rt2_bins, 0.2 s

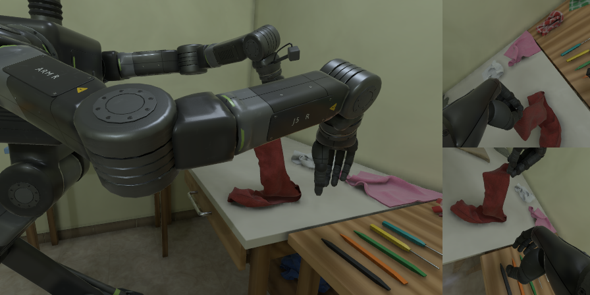R 608 -240 938, 0 0 -100, 53 85 0, 37, tips 15 21 124, 21 73 125, 4 73 125, -12 73 122, -28 75 109. L 587 -33 1019, -16 -6 -98, -92 -36 17, 0, tips 14 -38 123, 21 -47 124, 3 -46 125, -13 -47 122, -27 -49 109. Base. Camera 335 -689 1139, 14 96 -26, 99 -13 4

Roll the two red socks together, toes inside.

0 128 128 128 128 128 128 156 128 128 128 128 128 128 128 128 128 128 128 128 128 128 128 133 136 141 132 117 123 255 128 128 128 128 128 128 128 128 128 128 128 128 128 128 128 128 128 128
